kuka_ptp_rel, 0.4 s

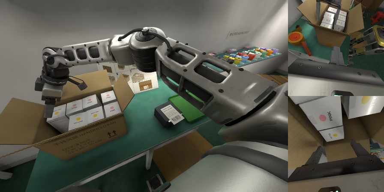R joints 98 -9 -107 52 -50 52 137, 504 197 224, 0 57 -82, -100 -3 -2, 90. L joints 68 77 -62 71 -42 96 -89, 423 396 275, 4 -82 -58, -100 -5 0, 0. Torso joints 424. Base. Head -26 44. Camera 113 -35 521, 65 -31 -69, -43 -90 0

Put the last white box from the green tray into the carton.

R: PTP_REL {A1 5.32, A2 20.19, A3 2.79, A4 27.55, A5 -1.74, A6 -8.88, A7 -2.13}
L: PTP_REL {A1 -0.05, A2 0.04, A3 0.00, A4 -0.08, A5 0.06, A6 0.05, A7 -0.13}
L: GRIP(0.2)
